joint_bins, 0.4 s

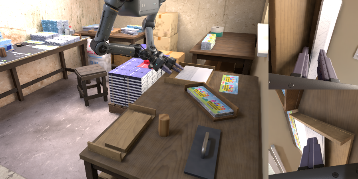R joints -20 20 -68 106 51 -19 -90, 257 3 83, 79 27 -55, -52 -18 -83, 0. L joints -38 18 -40 97 51 5 -71, 255 200 34, 90 14 -42, 41 7 91, 22. Torso joints 547. Base. Camera 908 -1261 619, -55 72 -43, 80 60 -3

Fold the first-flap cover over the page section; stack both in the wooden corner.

160 183 139 157 51 111 169 0 126 129 127 132 131 132 126 61 128 128 128 128
